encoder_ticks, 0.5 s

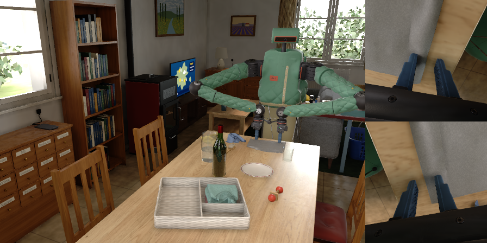R joints 76 40 -110 133 56 -77 6, 478 -83 19, 7 0 -100, 100 5 7, 28. L joints 78 39 -114 133 56 -76 14, 470 83 18, 7 0 -100, -100 -5 -7, 28. Torso joints 702. Base. Camera 2655 320 811, -87 -40 -30, -42 91 0
2910,2506,792,3560,2689,1169,2120,28,2938,2493,755,3567,2689,1184,2210,28,702,0,0,2048

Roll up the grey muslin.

2907,2505,792,3551,2686,1173,2114,11,2935,2495,755,3559,2685,1190,2203,12,702,0,0,2048
